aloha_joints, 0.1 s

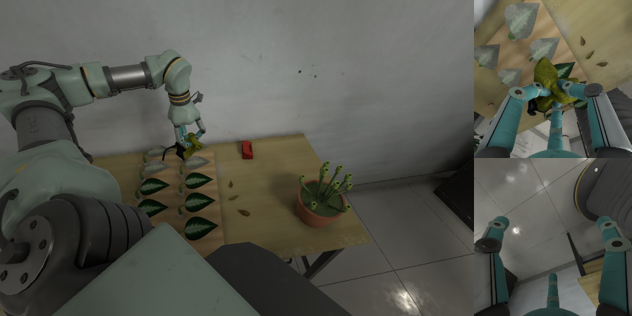R joints 79 98 -92 137 -127 95 110, 251 -430 201, 0 0 -100, 17 99 0, 142, tips 0 -82 147, 71 41 147, -71 41 147. L joints 118 84 -121 106 -121 104 -58, 375 506 249, 0 -1 -100, 69 -73 1, 10, tips 0 15 144, 3 -8 141, -15 0 143. Torso joints 394. Base. Head 40 46. Camera 84 52 699, 53 44 -72, 64 -77 0
[2.055, 1.471, -2.104, 1.849, -2.106, 1.816, -1.019, 0.07, 0.000, 0.015, 0.144, 0.003, -0.008, 0.141, -0.015, 0.000, 0.143, 1.375, 1.711, -1.607, 2.390, -2.224, 1.664, 1.927, 1.00, 0.000, -0.082, 0.147, 0.071, 0.041, 0.147, -0.071, 0.041, 0.147, 0.394, 0.000, 0.000, 0.000, 0.698, 0.806]

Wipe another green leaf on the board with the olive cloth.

[2.097, 1.648, -2.052, 1.804, -2.253, 1.987, -1.269, 0.23, 0.000, -0.018, 0.121, -0.024, 0.014, 0.110, 0.025, 0.014, 0.108, 1.375, 1.708, -1.606, 2.388, -2.224, 1.665, 1.927, 1.00, 0.000, -0.082, 0.147, 0.071, 0.041, 0.147, -0.071, 0.041, 0.147, 0.394, 0.000, 0.000, 0.000, 0.698, 0.806]
